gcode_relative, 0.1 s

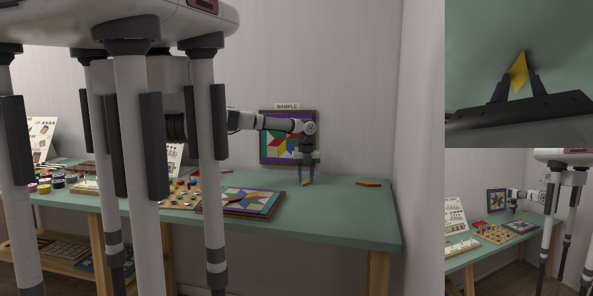R 846 -263 21, -1 0 -100, 31 -95 -1, 37. Base. Camera -609 -487 479, 90 37 -21, 37 -93 -4

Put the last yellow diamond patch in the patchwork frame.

G91 G1 X-3.2 Y1.7 Z12.8 A0.0 B0.1 C-0.5 S32.7
